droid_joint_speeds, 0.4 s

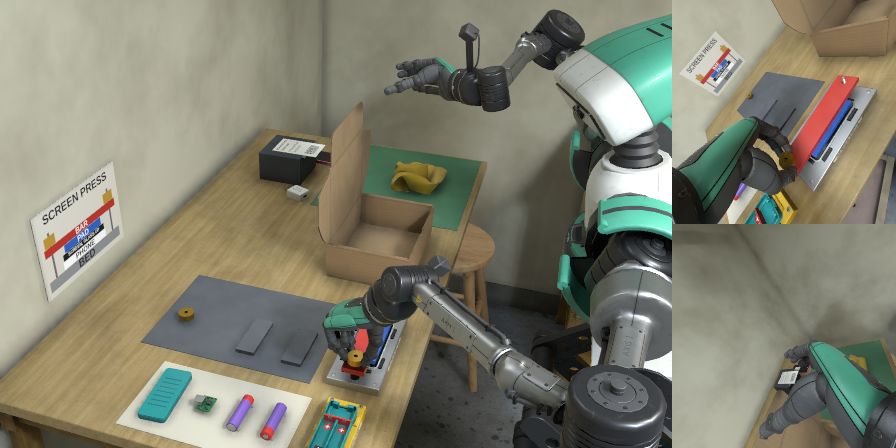R joints 141 51 -103 135 -134 115 -2, 504 -208 360, 95 3 -30, 4 -100 4, 96, tips 15 -12 123, 21 106 124, 4 106 125, -13 107 122, -28 104 102. L joints 120 90 -113 134 73 -54 24, 437 256 60, -2 2 -100, -91 42 2, 20, tips 17 -29 124, 23 -64 125, 6 -64 125, -10 -41 57, -21 -41 51. Torso joints 189. Base. Camera 210 1114 826, 26 -82 -51, -95 -31 2

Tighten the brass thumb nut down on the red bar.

[-0.01, 0.00, -0.01, 0.00, -0.01, 0.00, 0.01, 0.00, 0.000, 0.000, 0.000, 0.000, 0.000, 0.000, 0.000, 0.000, 0.000, 0.000, 0.000, 0.000, 0.000, 0.000, 0.000, -0.07, -0.29, 0.04, -0.68, 1.63, -0.20, -2.67, 0.95, 0.000, 0.000, 0.000, 0.000, 0.000, 0.000, 0.000, 0.000, 0.000, -0.001, -0.002, -0.001, -0.001, -0.003, 0.000, 0.004, 0.000, 0.000, 0.000]
